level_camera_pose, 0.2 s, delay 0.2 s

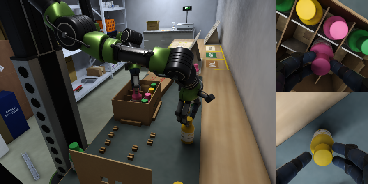R 160 380 513, 0 100 -1, -75 0 -66, 31, tips 0 -25 145, 12 24 147, -12 23 147. L -33 352 727, 0 100 2, 8 2 -100, 19, tips 0 19 145, 12 -17 146, -12 -18 146. Base. Camera 496, -3 45 89, 100 7 0
R540595378500600499425500434031t500500500i500500500m500500500 L492588432500600502508502400019t500500500i500500500m500500500 B500500500

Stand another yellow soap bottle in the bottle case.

L492593432500600501508501400005t500486495i500512496m500512496
